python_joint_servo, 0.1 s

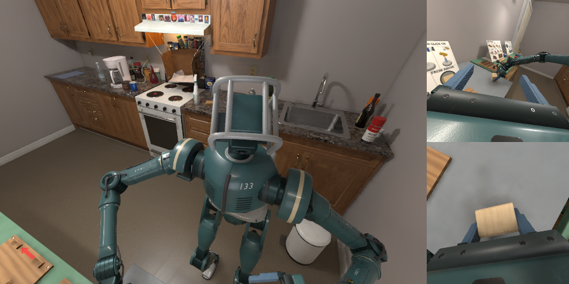R joints 66 53 -87 95 -109 41 4, 545 -204 850, 42 37 -83, 65 -76 0, 62. L joints -13 58 18 135 -58 39 -47, 375 179 1139, 46 -89 -3, -89 -46 0, 101. Torso joints 415. Base. Camera 516 122 1698, -73 -34 -59, -42 91 1
right.servo_j([1.147, 0.924, -1.524, 1.652, -1.895, 0.711, 0.072])
right.gripper.move(0.062)
left.servo_j([-0.220, 1.014, 0.317, 2.365, -1.011, 0.677, -0.821])
left.gripper.move(0.101)
torso.move(0.415)
base.move(0.000, 0.000, 0.000)

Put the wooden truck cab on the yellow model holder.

right.servo_j([1.155, 0.929, -1.520, 1.662, -1.891, 0.723, 0.074])
right.gripper.move(0.052)
